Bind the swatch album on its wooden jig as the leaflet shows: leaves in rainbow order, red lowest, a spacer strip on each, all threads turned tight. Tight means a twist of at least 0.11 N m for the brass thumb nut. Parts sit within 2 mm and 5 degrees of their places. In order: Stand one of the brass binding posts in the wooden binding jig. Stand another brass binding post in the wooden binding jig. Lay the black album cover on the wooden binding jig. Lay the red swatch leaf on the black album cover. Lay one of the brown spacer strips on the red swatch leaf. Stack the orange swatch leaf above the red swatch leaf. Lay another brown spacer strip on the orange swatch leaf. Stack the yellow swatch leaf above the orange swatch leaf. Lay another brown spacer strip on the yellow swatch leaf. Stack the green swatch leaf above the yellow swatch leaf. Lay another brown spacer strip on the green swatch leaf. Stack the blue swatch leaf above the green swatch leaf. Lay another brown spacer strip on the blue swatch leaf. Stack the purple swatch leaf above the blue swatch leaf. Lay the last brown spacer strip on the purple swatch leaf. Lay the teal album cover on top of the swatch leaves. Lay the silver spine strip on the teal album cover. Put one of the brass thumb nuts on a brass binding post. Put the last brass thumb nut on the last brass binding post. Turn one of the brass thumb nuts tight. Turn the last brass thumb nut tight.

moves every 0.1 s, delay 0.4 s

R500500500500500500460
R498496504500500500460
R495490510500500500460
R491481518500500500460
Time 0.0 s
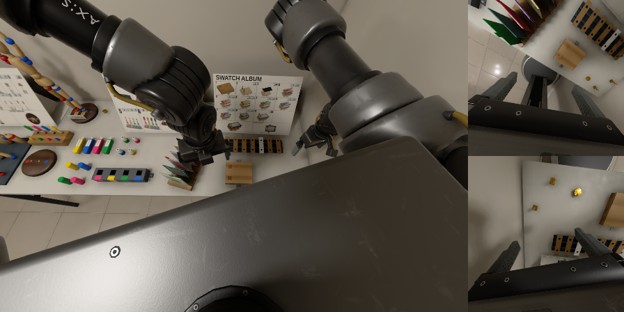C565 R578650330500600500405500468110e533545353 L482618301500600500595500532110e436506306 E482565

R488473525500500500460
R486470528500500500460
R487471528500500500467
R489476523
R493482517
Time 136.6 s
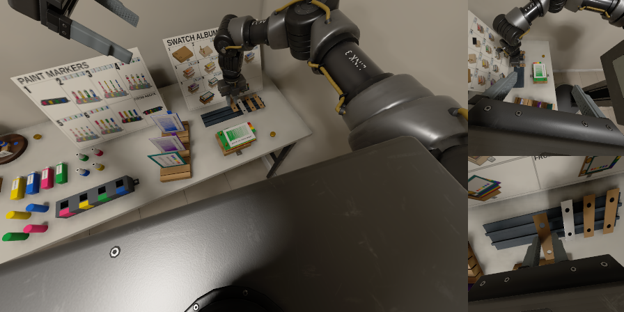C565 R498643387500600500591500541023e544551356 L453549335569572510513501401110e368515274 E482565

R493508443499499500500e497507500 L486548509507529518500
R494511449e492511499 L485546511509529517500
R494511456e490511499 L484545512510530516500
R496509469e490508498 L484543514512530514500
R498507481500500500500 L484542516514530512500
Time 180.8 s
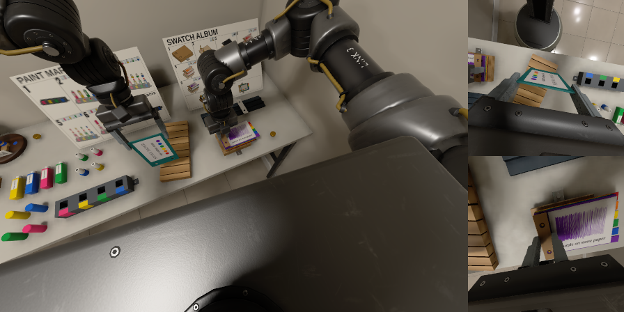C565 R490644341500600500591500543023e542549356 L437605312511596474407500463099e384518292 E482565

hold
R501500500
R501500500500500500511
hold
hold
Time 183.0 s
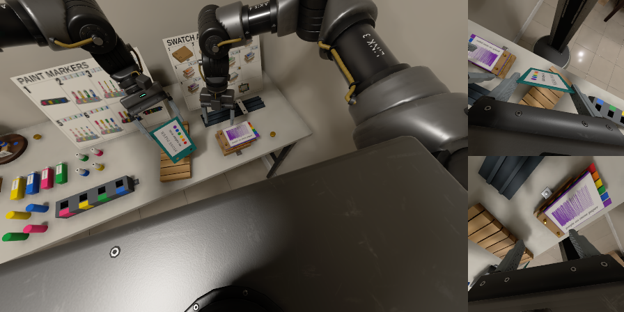C565 R486627349496597474599501487095e546539356 L449608327541581457427501432099e392530302 E482565

R492479513492523507500 L515504515498465488500
R493485509494516506500 L511503513500465489500
R495491505496510504500 L508501511501465491500
R497496503498505502500 L506500511501465493500
R500499501500502501500 L503499511502465494500e484531467
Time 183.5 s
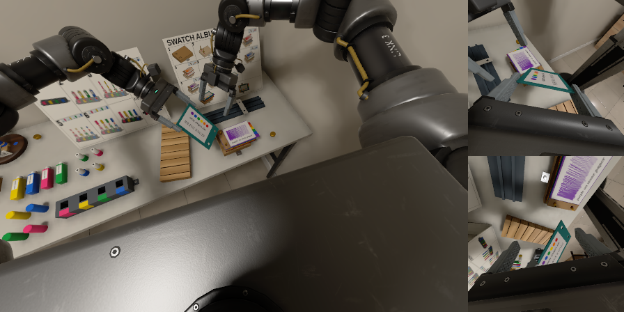C565 R481615357468587461577500436110e559542357 L463610340578559479474500404099e381557296 E482565

R501500500 L501497510502468495500
L499496509502473496500
L499499506502480497500
L498501504502487498500
L499501502501493499500
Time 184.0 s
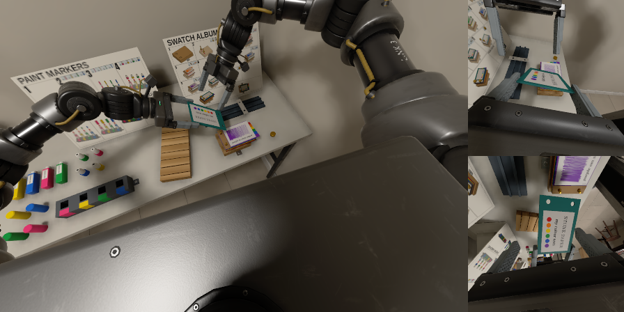C565 R479610360456582463565500424110e565545358 L467612347582547532536500407099e369580277 E482565

L500500501
hold
hold
R496506497
R492513494
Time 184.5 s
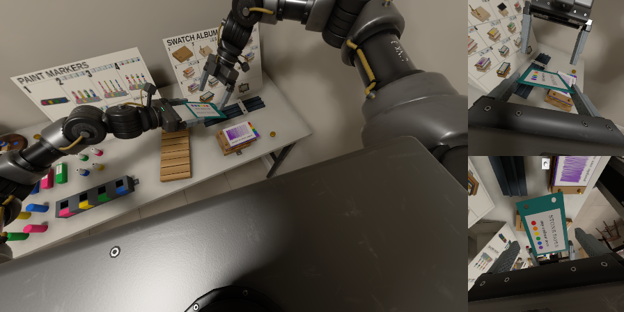C565 R479610360456582463565500424110e565545358 L466612350570542558564500423099e368588272 E482565

R490517492
R490517492
R492514493
R494511494
hold
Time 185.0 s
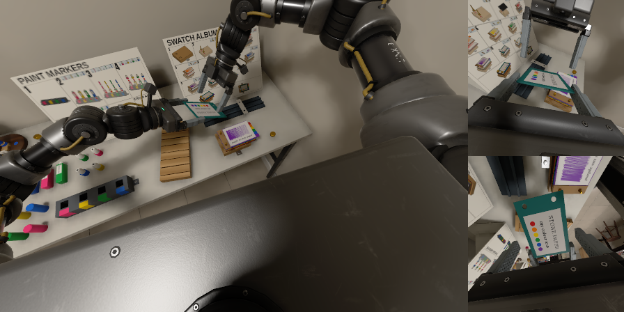C565 R477613359456582463565500424110e564547358 L466612350569542558564500423099e368588272 E482565

hold
R500500500
R500500500500500500494
hold
hold
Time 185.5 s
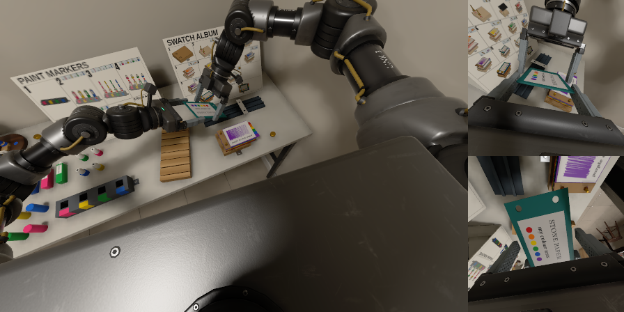C565 R474619356456582463565500424110e561552358 L467612350569542558564500423099e368588272 E482565

hold
R500500500500500500494
hold
R500500500500501500494
hold
R500500500500500500494
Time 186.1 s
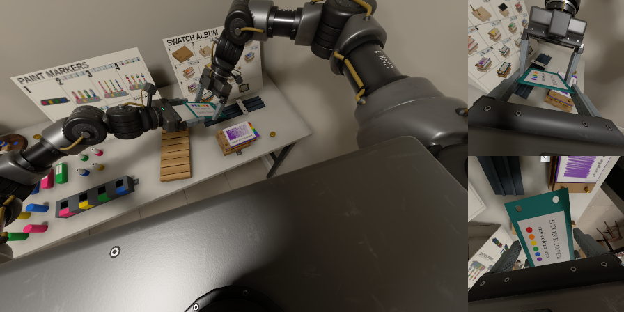C565 R473619356456582463565500424099e561552358 L466612350569542558564500423099e368588272 E482565

hold
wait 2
L500500499500500500511
hold
L500500500
hold
